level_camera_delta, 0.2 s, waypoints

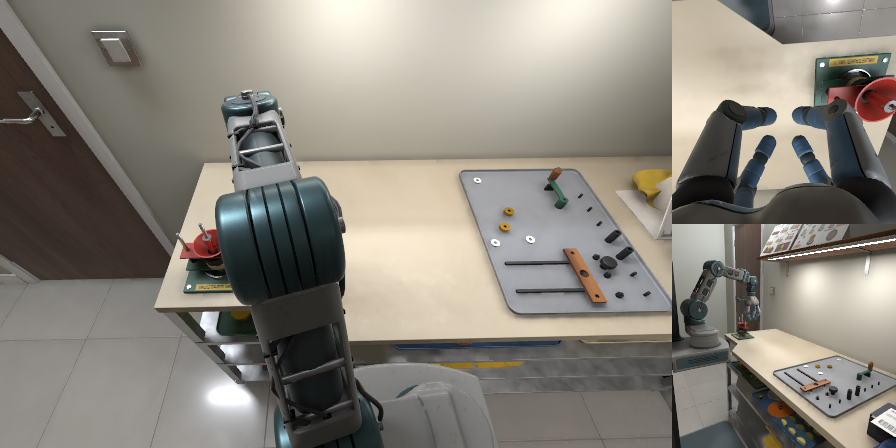R -129 544 437, 0 100 1, -67 -1 74, 36, tips 0 -26 157, 27 0 157, 0 29 157, -28 0 157. Base. Head -3 52. Camera 734, 0 78 62, 100 0 0

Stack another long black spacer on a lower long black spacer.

R566508501500505499495t500501500i497500500m500498500r503500500 B500500500 E500500
